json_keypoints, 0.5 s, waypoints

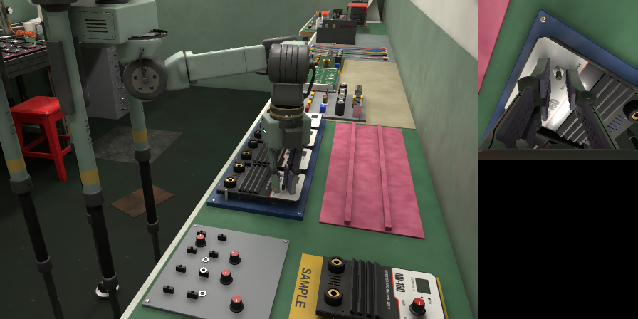R 633 -219 853, 0 0 -100, -87 -49 0, 17. Base. Camera 735 -927 1264, -24 86 -45, 96 26 0
{"arm": {"points": [633.6, -220.0, 972.8, 649.7, -210.4, 852.8, 617.0, -228.6, 852.8]}, "base": [0.0, 0.0, 0.000]}

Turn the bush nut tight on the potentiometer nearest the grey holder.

{"arm": {"points": [630.7, -225.9, 973.6, 628.3, -207.0, 853.6, 632.1, -244.3, 853.5]}}
